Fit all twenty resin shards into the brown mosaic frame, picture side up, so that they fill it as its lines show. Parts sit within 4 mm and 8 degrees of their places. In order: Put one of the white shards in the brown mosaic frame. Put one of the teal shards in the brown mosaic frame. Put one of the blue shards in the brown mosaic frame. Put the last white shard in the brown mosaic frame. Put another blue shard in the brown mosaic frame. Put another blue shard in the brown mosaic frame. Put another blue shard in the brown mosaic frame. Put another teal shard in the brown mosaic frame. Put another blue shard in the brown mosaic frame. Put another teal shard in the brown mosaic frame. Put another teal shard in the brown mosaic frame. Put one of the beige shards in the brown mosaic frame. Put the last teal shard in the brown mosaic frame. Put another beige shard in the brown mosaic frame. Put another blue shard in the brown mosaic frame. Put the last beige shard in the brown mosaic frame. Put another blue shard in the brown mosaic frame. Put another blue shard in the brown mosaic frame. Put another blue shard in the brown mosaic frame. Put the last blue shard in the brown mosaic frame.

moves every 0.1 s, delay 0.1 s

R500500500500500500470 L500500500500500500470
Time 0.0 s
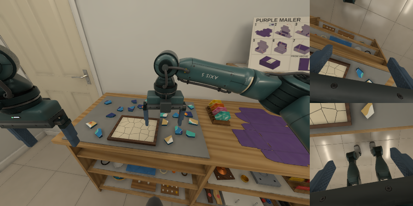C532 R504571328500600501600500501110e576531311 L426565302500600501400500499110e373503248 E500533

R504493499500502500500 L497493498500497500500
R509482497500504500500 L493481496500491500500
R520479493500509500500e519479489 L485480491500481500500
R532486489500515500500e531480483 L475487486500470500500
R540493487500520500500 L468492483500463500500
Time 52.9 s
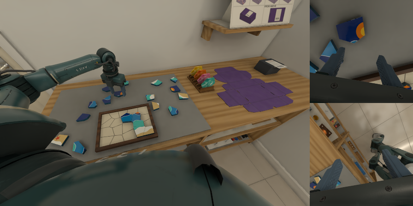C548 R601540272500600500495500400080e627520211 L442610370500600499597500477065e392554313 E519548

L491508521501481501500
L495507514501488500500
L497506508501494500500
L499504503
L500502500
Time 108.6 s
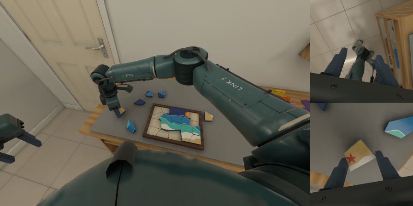C547 R449609338499600501540501408056e521539324 L396589282500600500571500571056e363539214 E487548

R524497489500540500500
R527499488499546499500e523486506
R528500487499548499500e524487505
R528500487500549500500e526491505
R528500487500549500500e526491504
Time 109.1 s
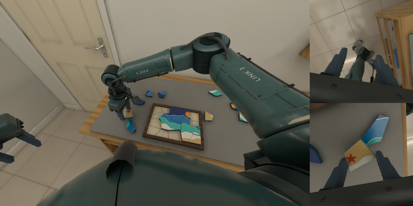C547 R463607331500600501456501410056e537531328 L396589282500600500571500571056e363539214 E487548

R528500487499548500500e523489502
R528500487499548499500
R528500487500548499500
R528499487500548500500
R527500488500548500500
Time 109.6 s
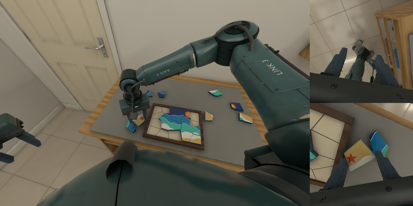C547 R479607324500600501402500480056e551526329 L396589282500600500571500571056e363539214 E487548

R526500488500545500500
R523500489500541499500e519492498
R519501491499534499500e515495498
R515503493499526500500e511497498
R510504496500518500500
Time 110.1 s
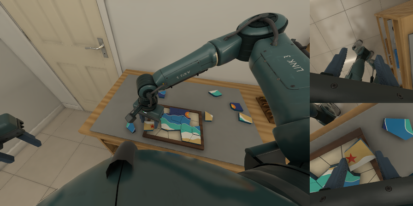C547 R492608318500600500415500553056e560523328 L396589282500600500571500571056e363539214 E487548

R505503498500511500500
R502503499
R501502499
hold
R500500500
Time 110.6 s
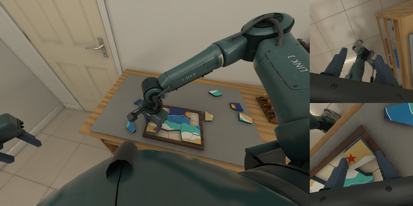C547 R494610317500600500423500564056e561524328 L396589282500600500571500571056e363539214 E487548

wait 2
R500501500
R500502500
R500504500
R500505500
R501504500
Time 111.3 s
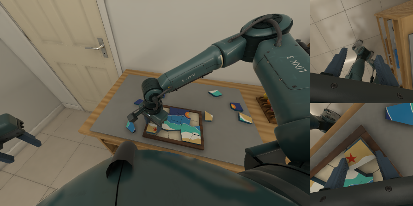C547 R494611317500600500423500564056e561524328 L396589282500600500571500571056e363539214 E487548

R501502500
R501502500
R500503500
R499504499
R499505499
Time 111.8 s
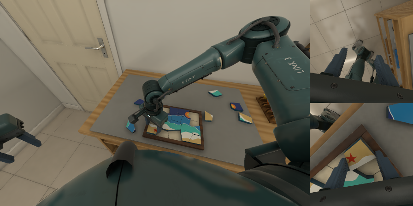C547 R494612317500600500423500564056e561525328 L396589282500600500571500571056e363539214 E487548

hold
R500501500
hold
hold
R500500500500500500510
R500500500500500500504
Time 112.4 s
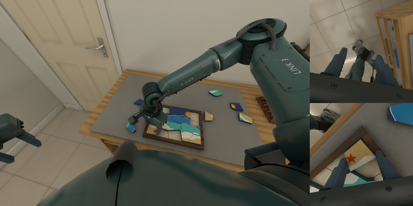C547 R494614317500600500423500564059e560526328 L396589282500600500571500571056e363539214 E487548

hold
hold
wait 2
R500498500
R500492500
R503488502500501500497
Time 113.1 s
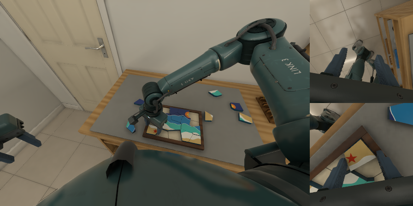C547 R494613317500600500423500564060e561525328 L396589282500600500571500571056e363539214 E487548

R508488506
R518491512500503500500
R530494519500506500500
R540497526500508500500
R547500531500509499500e545498484
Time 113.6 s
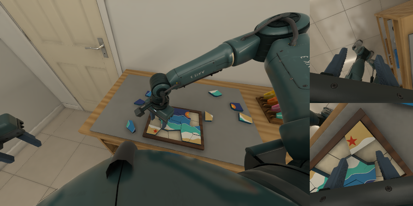C547 R502608322500600500427499568057e571523326 L396589282500600500571500571056e363539214 E487548

R551501533500509499500
R552500533500509500500
R552500534500510500500
R552500534501510499500
R551500533501510499500e527512481
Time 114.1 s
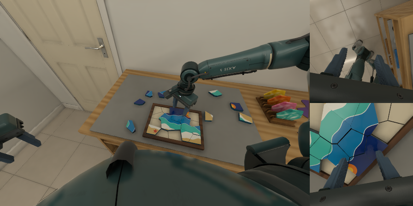C547 R529608340499600500440499580057e594525315 L396589282500600501571500571056e363539214 E487548

R552501533500510500500
R552501534500510500500
R552500533500509499500
R551500533500509499500
R551500534501510500500
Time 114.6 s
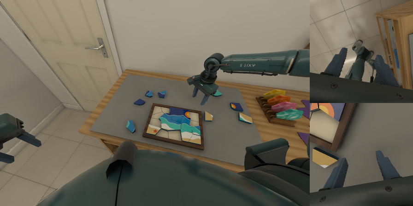C547 R558608359499600500456500590057e606530306 L396589282500600501571500571056e363539214 E487548

R549500533501510500500
R546501530500509499500
R539502526500507499500e492501508
R531506521501506500500
R522507515501504500500
